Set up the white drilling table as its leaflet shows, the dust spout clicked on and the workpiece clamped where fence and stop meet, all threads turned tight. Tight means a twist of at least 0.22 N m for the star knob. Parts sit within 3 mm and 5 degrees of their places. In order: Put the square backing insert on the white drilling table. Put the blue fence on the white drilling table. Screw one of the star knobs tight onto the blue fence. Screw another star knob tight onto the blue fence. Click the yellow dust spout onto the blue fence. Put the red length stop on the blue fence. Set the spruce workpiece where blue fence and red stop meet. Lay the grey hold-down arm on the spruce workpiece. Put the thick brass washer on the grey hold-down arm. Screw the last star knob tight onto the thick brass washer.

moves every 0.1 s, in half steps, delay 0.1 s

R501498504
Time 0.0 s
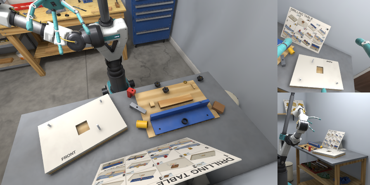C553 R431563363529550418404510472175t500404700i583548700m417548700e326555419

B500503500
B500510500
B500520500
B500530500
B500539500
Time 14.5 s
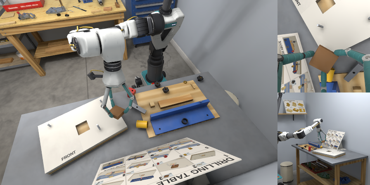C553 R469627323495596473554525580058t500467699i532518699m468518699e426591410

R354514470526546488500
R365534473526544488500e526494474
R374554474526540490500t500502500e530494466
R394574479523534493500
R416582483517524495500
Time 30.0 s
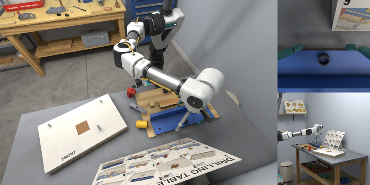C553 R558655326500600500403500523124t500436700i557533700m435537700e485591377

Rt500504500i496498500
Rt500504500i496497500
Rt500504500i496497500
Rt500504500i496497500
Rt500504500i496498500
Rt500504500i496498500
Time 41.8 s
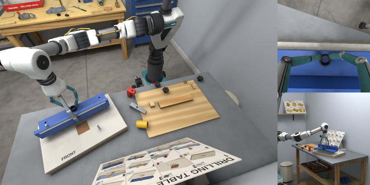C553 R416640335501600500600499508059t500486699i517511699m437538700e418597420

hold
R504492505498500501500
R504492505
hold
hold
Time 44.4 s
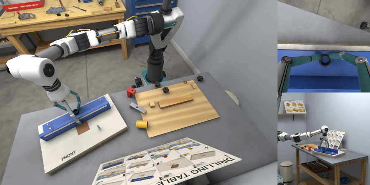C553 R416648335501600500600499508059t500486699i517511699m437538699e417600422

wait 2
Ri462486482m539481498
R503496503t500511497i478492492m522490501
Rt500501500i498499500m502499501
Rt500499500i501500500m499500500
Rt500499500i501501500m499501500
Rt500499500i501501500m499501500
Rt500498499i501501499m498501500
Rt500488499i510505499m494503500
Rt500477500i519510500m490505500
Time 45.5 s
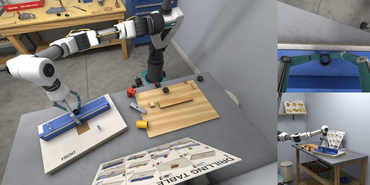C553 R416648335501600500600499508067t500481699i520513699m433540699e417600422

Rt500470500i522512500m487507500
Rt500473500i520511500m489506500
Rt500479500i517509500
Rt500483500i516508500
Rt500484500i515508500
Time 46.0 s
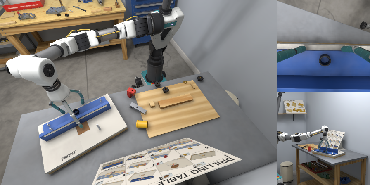C553 R416648335501600500600499508135t500437700i554531700m417549699e417600422

Rt500484500i515508500
Rt500487500i512507500
Rt500492500
hold
hold
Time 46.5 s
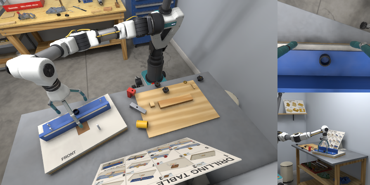C553 R416648335501600500600499508161t500418700i571541700m417549699e417600422

hold
R501496504
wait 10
R501488504
R503480503
R503464503
R502448501
R502436501
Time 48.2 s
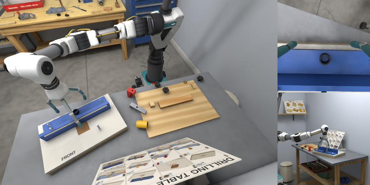C553 R416644335501600500600499508161t500417700i571541700m417549699e418599421

R503434503m501499500
R501446504m502498500
R503460503m503498500
R501476504m503498500
Rm503498500
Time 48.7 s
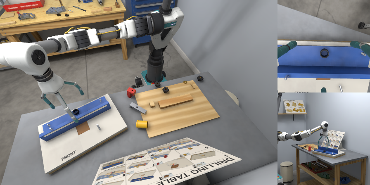C553 R416634335501600500600499508158t500417700i571541700m420546700e420595418

Rm503498500
Rm503498500
Rm504498500
Rm504498500
R503498503m503498500
R505498503m502499500 B500499500
R509498504 B499497500
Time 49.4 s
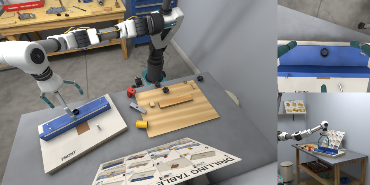C553 R416633335501600500600499508152t500417700i571541700m428542700e420595418

R511496503 B498495500
R514498504 B498494500
R518498505 B498493500
R524498503 B497492500
R526496505 B497491500
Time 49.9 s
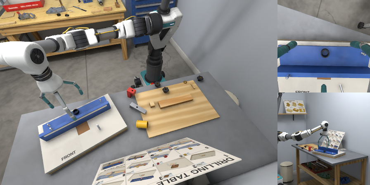C553 R416633335501600500600499508152t500417700i571541700m429541700e416596418

R529496506 B496490500
R533498505 B496488500
R535496506 B496487500
R537498504 B496487500
R539498505 B495486500
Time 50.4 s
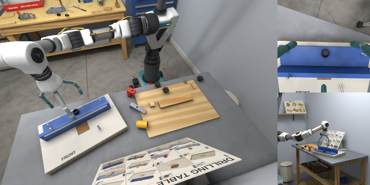C553 R416634335501600500600499508152t500417700i571541700m429541700e409596417

R543496506 B495486500
R543496506 B495485500
R545496506 B495485500
R545496506 B495484500
R545496506 B495484500
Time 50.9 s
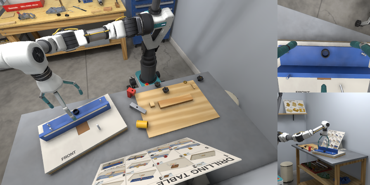C553 R416633335501600500600499508152t500417700i571541700m429541700e403596417

R545496506 B494484500
R543498504 B494485500
R543496506 B495485500
R543496506 B496486500
R543496504 B495486500
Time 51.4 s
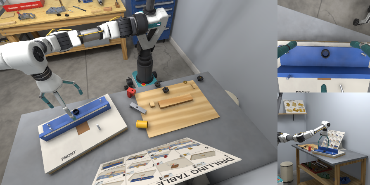C553 R416633335501600500600499508152t500417700i571541700m429541700e393596414

R539496505 B495487500
R537496506500500500500e507492490 B496488500
R535498504e507492490 B497489500
R533498505e507494490 B497489500
R528498504e505498490 B497491500
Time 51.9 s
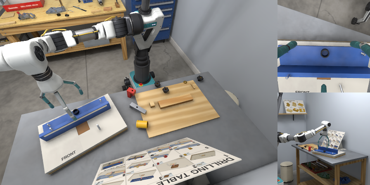C553 R416633335500600500600500508152t500417700i571541700m429541700e387595413

R524498503e505498490 B497492500
R522496504e505498490 B497493500
R518494505e504498493 B498495500
R514496504e505498494 B499496500
hold
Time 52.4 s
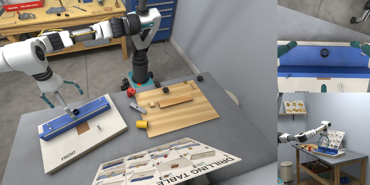C553 R417633335501600500600499508152t500417700i571541700m429541700e385594412

R507496504
hold
hold
hold
hold
R508490506496496501500t500504500i497498500m503498500
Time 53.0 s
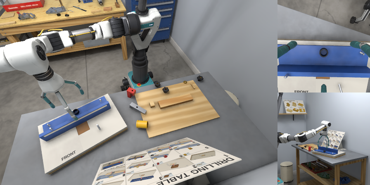C553 R417633335501600500600499508152t500417700i571541700m429541700e385594411

R520482511492490502500t500510500i492496500m508495500
R539470520489478505500t500512500i490495500m509494500
R558464527483466507500t500511500i490495500m510494500
R572468531481452508500t500512500i490494500m510495500
R581476535480442510500t500512500i490494500m510495500
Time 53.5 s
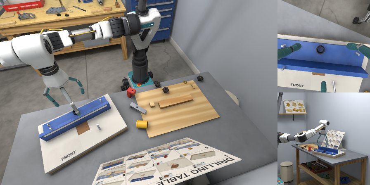C553 R424629337498600493598503521123t500433700i559534700m441534700e384594413

R586486537481434512500t500512500i490494500m510494500
R590492538481430514500t500512500i490494500m510494500
R593496540481428514500t500512500i490494500m510494500
R595498539481428514500t500512500i490494500m510494500
R595498539484428515500t500512500i490494500m510494500
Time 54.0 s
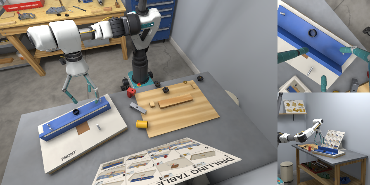C553 R442627343496597477576518562083t500454700i542524700m457525700e384594412

R595498539486428515500t500512500i490494500m510494500e510490491
R595498539490428515500t500505500i490494500m511494500e515486487
R595498539494428514500t500505500i495497500m505497500e521482479
R594498537498428515500t500501500i499500500m501500500e524482474
R594498535501426516500t500509498i492495498m508495498
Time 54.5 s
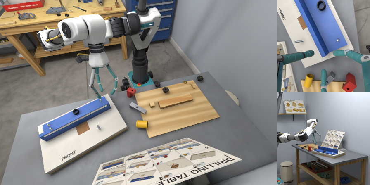C553 R459627349499595467537531588054t500466700i529517700m471517700e387591409

R594496537501426516500t500501500i498499500m502499500
R596498537501426516500t500505499i493496498m507496498
R598498536498426515500t500497501i503502501m498501501
R596498535498426515500
R594496535498426513500
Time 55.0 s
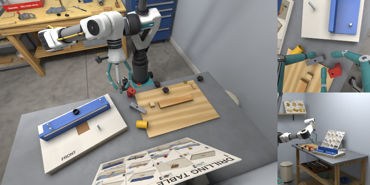C553 R482627357505595468478532592045t500471699i525515699m475514699e398585399

R594498535498428513500e548482463
R594498535498428513500e552480464
R594498535498428515500e556478465
R596498535500426515500
R595498533503426516500
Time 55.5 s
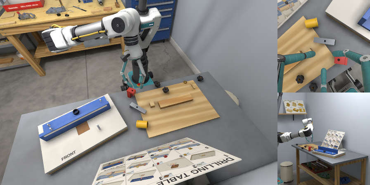C553 R501627364511595471432528567049t500469700i527516700m474515700e410580391

R594500531507428517500
R592504529509428518500
R588516529512428519500
R583528526512428519500e587504464
R581544526514428519500e584510467
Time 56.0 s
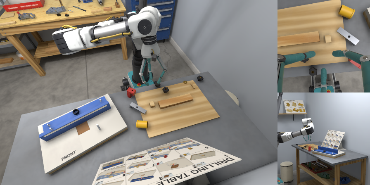C553 R519628370511598482406516529049t500469700i527516700m474515700e425578384

R578552525513428517500e587520468
R576558524515436516500e587526470
R569556522515444514500
R556546519512460511500
R542532515508474506500
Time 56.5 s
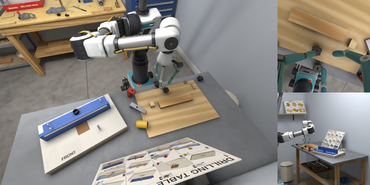C553 R535640376502600497402501479049t500469700i527516700m474515700e448582377

R524516510505486503500
hold
hold
hold
hold
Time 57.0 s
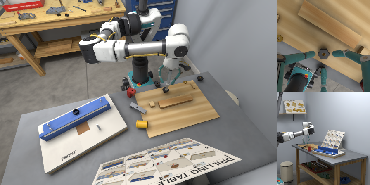C553 R539644377500600500405500470049t500469700i527516700m474515700e451583376

hold
hold
R501500502
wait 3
R501498502
hold
hold
R501502502
R501506504
R501516504
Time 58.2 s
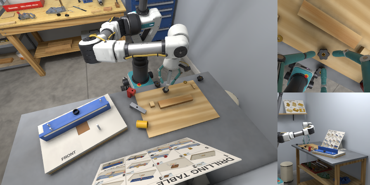C553 R539644377500600500405500470049t500469700i527516700m474515700e451584376

R501526504
R501536504
R501542504
R501538504
R501532502
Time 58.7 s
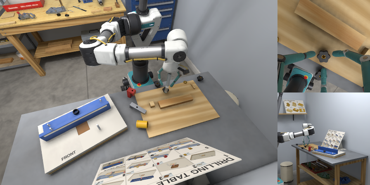C553 R539651377500600500405500470049t500469700i527516700m474515700e451587375

R501520502
R501512504
hold
hold
hold
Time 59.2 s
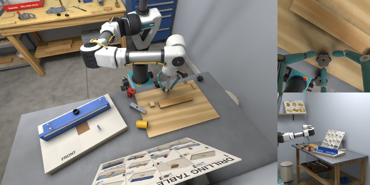C553 R539655377500600500405500470049t500469700i527516700m474515700e450589375

R501498502t500506500i495497500m505497500
Rt500512500i490494500m510494500
Rt500512500i489494500m511494500
Rt500503499i497498499m504498499
Rt500506498i492495497m508495497
Rt500511496i486492494m514492494
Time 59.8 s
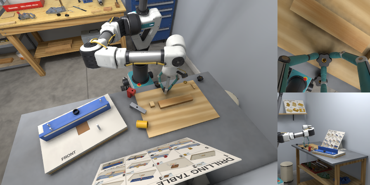C553 R539655377500600500405500470031t500479700i520512700m481511700e450589375

Rt500512496i484491494m516491494
hold
Ri485491495
hold
hold
R496488501
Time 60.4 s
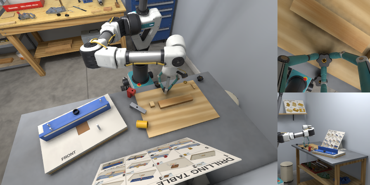C553 R539655377500600500405500470028t500480699i519511699m482510699e450589375

R489474499498500499500
R471450492493498496500
R448432486488494493500
R422414477483488492500
R404406470479484492500
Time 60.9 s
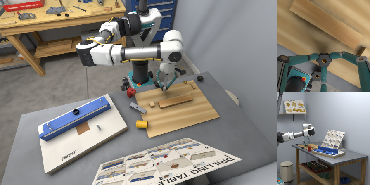C553 R533647375503600496405501468028t500480699i519511699m482510699e441585377

R394404466477480492500e381474543
R390410465476480495500e379478550
R387424464474480497500
R384442461473480502500
R379462456476480505500
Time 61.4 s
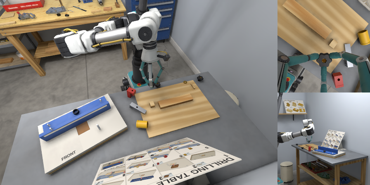C553 R514630367509598481410500457028t500480699i519511699m482511699e421581385

R369478453480480510500
R365490450486480515500
R362494449489480518500e410534562
R362498449493480519500e422530560
R361498447495480520500i485492495m515490494e428530561
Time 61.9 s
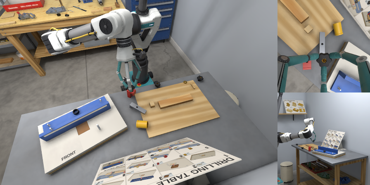C553 R483625355506595469419487443028t500480699i519511699m482511699e397588400

R360498447495480520500e436532558
R360496447495482520500e443530556
R360496447495482520500
R360498447497482520500
R361498447501480518500
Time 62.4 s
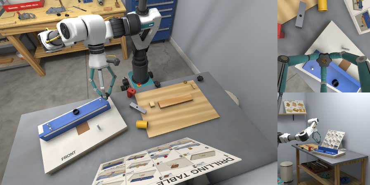C553 R456625344499594467429476434028t500480699i519511699m482510699e387592409

R361498445505480517500
R361496445511480516500
R363496444516480512500
R363498444521480508500
R365502444524478505500e513490482
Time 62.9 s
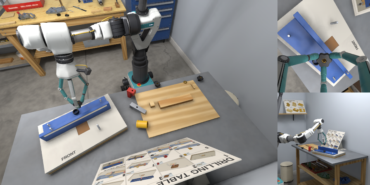C553 R424625331494596473443474422028t500480699i519511699m482510699e382596415

R370518446528478502500e521486473
R375534449527478498500e525484466
R387552454526482497500
R402560458524484495500
R426552469518490497500
